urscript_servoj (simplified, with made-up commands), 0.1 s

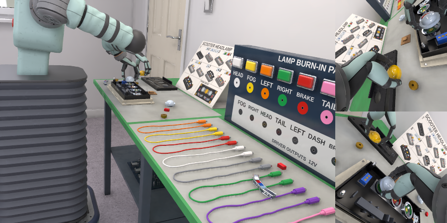R joints 78 9 -81 94 70 -114 139, 416 113 70, 0 0 -100, 100 -1 0, 39, tips 12 12 104, 18 64 105, 3 64 106. L joints 64 71 -75 96 109 -39 -15, 520 242 72, 1 0 -100, -58 82 0, 39, tips 12 -13 104, 18 -64 105, 3 -65 105. Torso joints 246. Base. Camera 34 -1283 381, 38 87 -31, 92 -37 7
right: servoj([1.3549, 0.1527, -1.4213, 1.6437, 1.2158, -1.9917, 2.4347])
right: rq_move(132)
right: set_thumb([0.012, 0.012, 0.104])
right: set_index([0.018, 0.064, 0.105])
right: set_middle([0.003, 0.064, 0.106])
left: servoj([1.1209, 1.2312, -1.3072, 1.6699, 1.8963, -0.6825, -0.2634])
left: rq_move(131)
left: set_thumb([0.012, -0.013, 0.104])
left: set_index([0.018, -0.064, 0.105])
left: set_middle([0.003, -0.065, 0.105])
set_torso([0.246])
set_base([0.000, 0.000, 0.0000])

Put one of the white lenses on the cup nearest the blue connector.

right: servoj([1.3366, 0.1426, -1.4378, 1.6185, 1.1794, -1.9603, 2.4197])
right: rq_move(178)
right: set_thumb([0.013, 0.031, 0.101])
right: set_index([0.017, 0.052, 0.103])
right: set_middle([0.003, 0.057, 0.103])
left: rq_move(180)
left: set_thumb([0.012, -0.026, 0.102])
left: set_index([0.018, -0.057, 0.104])
left: set_middle([0.003, -0.059, 0.103])
set_base([0.000, 0.000, 0.0003])
